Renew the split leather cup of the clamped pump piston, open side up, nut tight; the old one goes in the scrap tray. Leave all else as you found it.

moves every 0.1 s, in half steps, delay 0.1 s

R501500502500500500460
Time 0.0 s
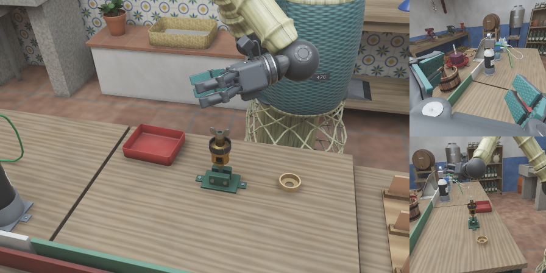C538 R489604419404516479486538591112e481532513

R510510515505500484460e493494517
R522528538513500460460e461502538
R527534549515502438460
R523536544512504424475
R520534535510506418500
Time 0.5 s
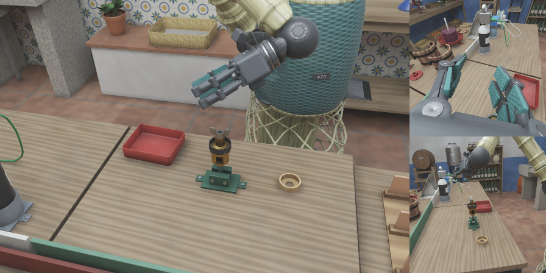C538 R494611428419556483502532595046e466537522

R521530532509506417500
R523530531511504416500
R523534531513504417500e381612535
R522540529514506423500e394616526
R518546527515506434500
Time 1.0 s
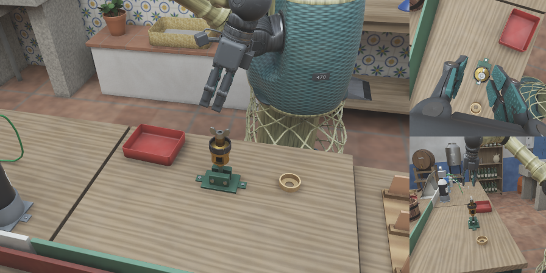C538 R500620437479598494524511596047e435562532

R515536519513502455500
R507516510507500478500
R505504502502502495500
hold
hold
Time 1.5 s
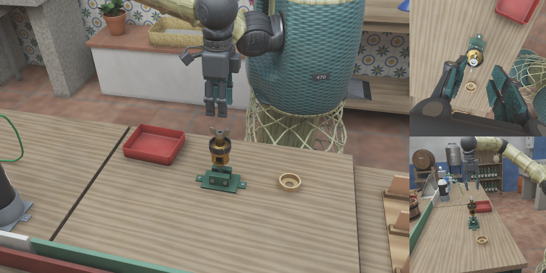C538 R502625439500600500527500596047e428572534

R499516494e494518488
R499540485e486538473
R500558482e487538475
R500566491
R503558501
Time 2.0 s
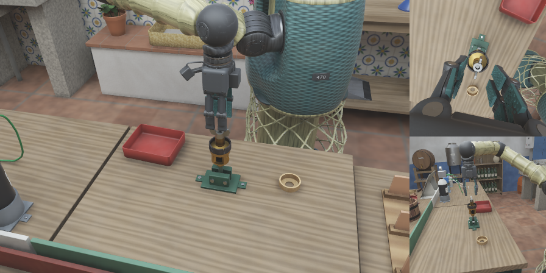C538 R502637437500600500527500596047e426579529

R503542501
R500524500
R500510500
hold
R503498501500500500460
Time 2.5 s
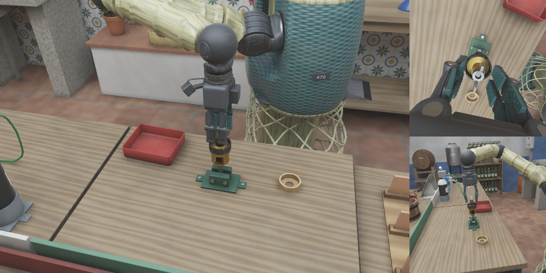C538 R502643437500600500527500596047e425581529

R503498501500500500460
R500498500500500500460
R500498500500500500479
hold
hold
R502498499500484500500
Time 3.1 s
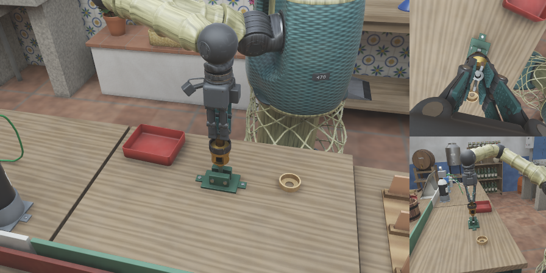C538 R502643437500600500527500596016e425581529

R502498499500466500500
R502498499500448500500
R502498499500432500500
R502496499500414500500
R502496499499402498500e490526494
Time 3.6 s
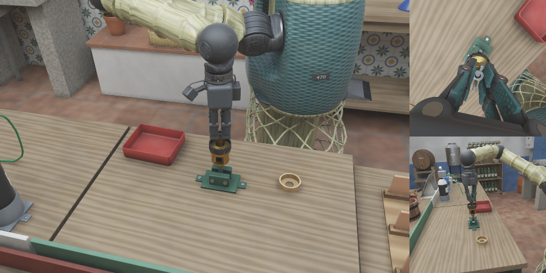C538 R502643437500600500481500598016e424584528

R502496499499396498500
R502498499499394498500
R502498499500394500500
R502498499499396498500
R502498499499396498500
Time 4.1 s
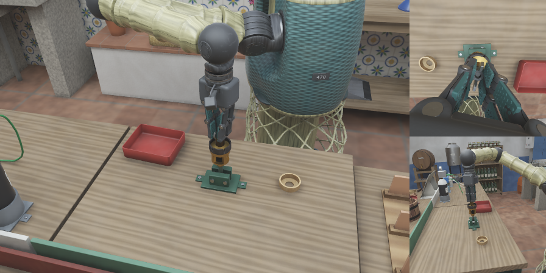C538 R502643437500600500404500529016e422590526

R502498499499396498500e495522494
R502498499502396499500
R502498499502394499500
R502498499499396498500
R502498499499400498500
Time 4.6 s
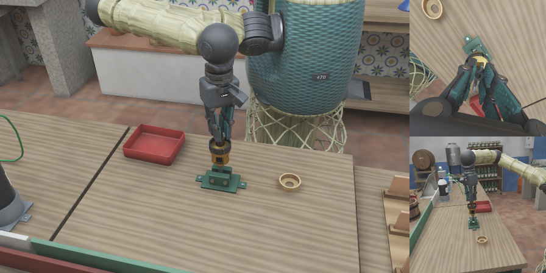C538 R502643437499600500418500443016e421594525

R502498499499402498500
R502498499501400497500
R502498499502400499500
R502498499500402500500e496516493
R502498499499400498500
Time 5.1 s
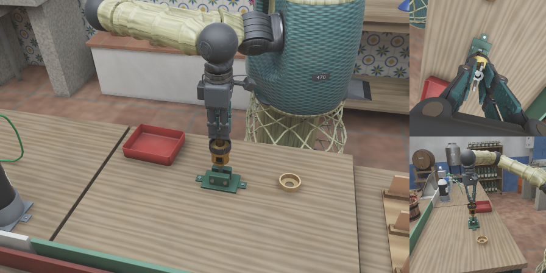C538 R502643437499600500508500400016e420597524

R502498499499402498500
R502498499500402500500
R502498499500402500500
R502498499500400500500
R502498499502400499500
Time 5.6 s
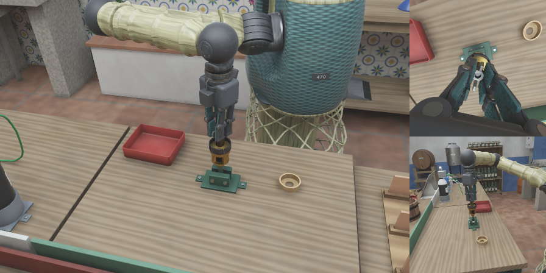C538 R502642437500600500580500441016e419600523

R502498499502400499500
R502498499499402498500
R502498499499402498500
R502498499499404498500e498514496
R502498499500418500500
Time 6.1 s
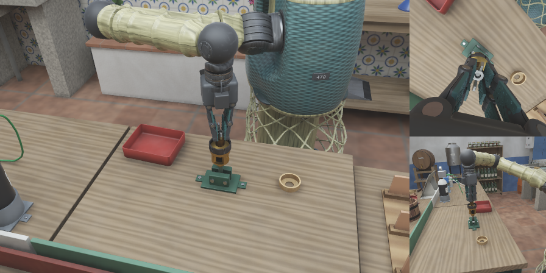C538 R502642437500600500592500539016e419602522

R502498499500438500540
R502498499500466500540
R502498499500490500540
R503498501500498500521
hold
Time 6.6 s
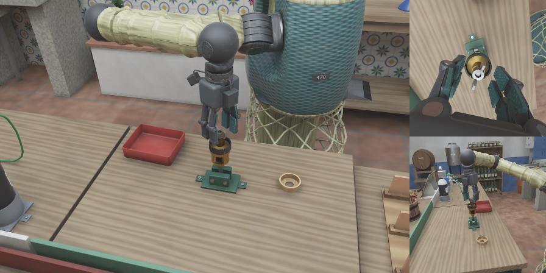C538 R502642436500600500576500565063e419603521

hold
hold
R500500500
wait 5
R503498501
hold
hold
R501498502500508500500
R501500502500542500500
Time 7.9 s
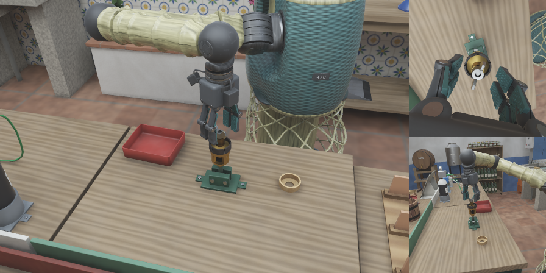C538 R502642437500600500577500564063e419603522

R503500501500580500500
R502498499500596500500
R500498500500598500500
R500500500498600501500e501496502
R501500502499600503500
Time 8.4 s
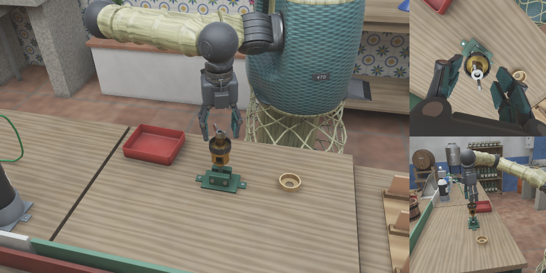C538 R502642437500600500600500491063e419601522

R503500501500598500500
R502498499500598500500
R500498500500598500500
R503500501500598500500
R503500501501598502500
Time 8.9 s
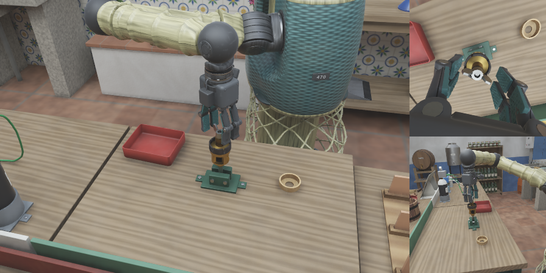C538 R502642437500600500542500409063e420598523

R501498502501600502500e501494502
R501498502500600500500
R500500500498598501500
R502500499498598501500
R503498501500600500500
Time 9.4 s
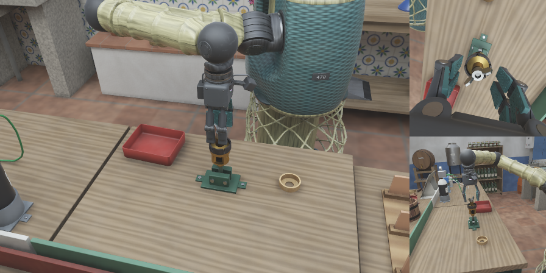C538 R502642437500600500459500409063e420595524

R501498502500602500500
R500500500501602502500
R502500499501602502500e503490501
R502498499498604501500
R501500502498604501500
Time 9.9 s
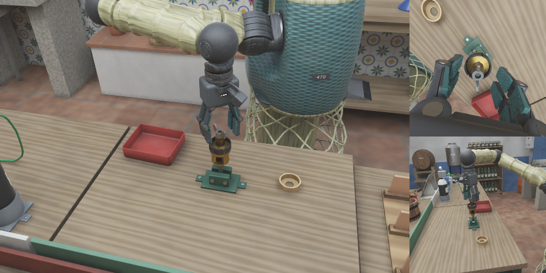C538 R502642437500600500401500484063e421592526

R501500502500602500500
R502498499500604500500
R502498499501604502500
R501498502501604502500e506484503
R501500502500604500500
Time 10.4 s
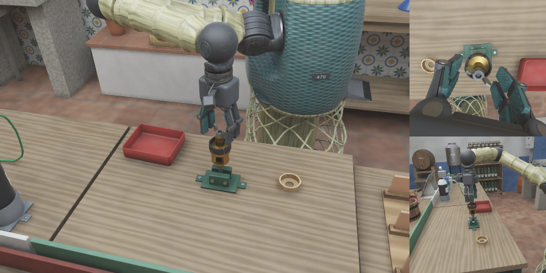C538 R502642437500600500433500574063e423587527

R500500500498602501500
R502498499499604503500
R503498501501604502500e509478504
R503500501500600500460
R500500500500584500460
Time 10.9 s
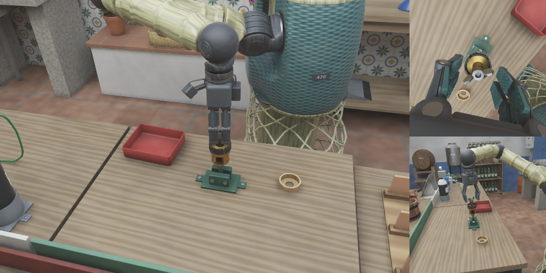C538 R502642437500600500535500594062e425581529

R500500500500562500460
R503498501500534500460
R503498501500512500476
hold
hold
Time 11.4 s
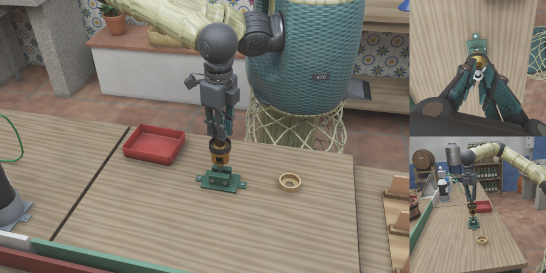C538 R502642437500600500561500579017e426578530

hold
hold
R503498501500454500500
R503498501500410500500e489526492
R502498499500398500500
R502498499500396500500
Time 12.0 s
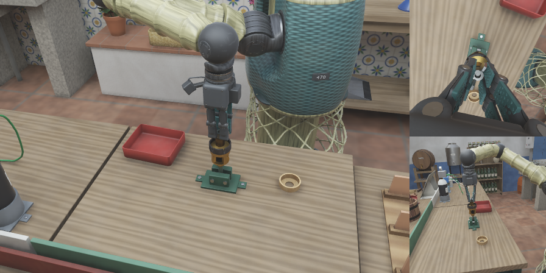C538 R502642437500600500512500599016e425582528

R502498499499396498500
R502498499501396497500
R502498499502396499500e491526491
R502498499500394500500
R502498499499396498500
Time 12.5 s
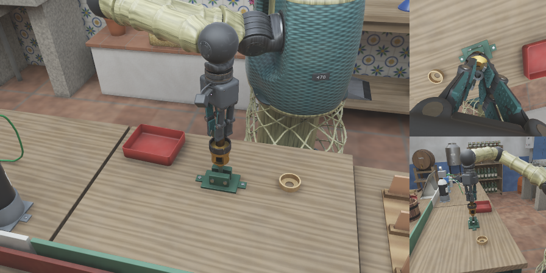C538 R502642437499600500424499565016e423588527

R502498499499396498500
R502498499499394498500
R504498498501394497500
R504498498501394497500
R504498498501396497500
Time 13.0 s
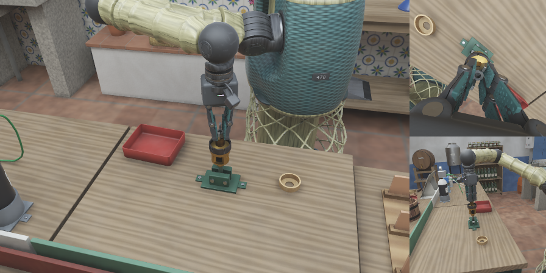C538 R502642437499600500404499471016e421592525

R504498498501398497500
R504498498501400497500e493520495
R504498500501400497500
R504496500501400497500
R504496500501400497500
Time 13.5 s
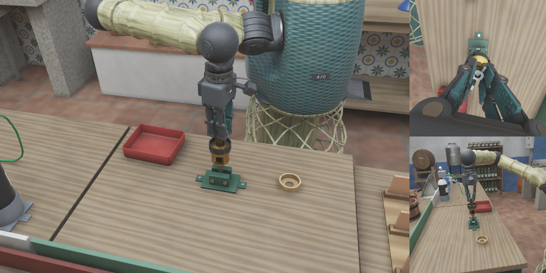C538 R502642437499600500469500405016e420596524

R504496500501400497500
R504496500501400497500
R504496500502400499500
R504496500500400500500
R504496500501400497500
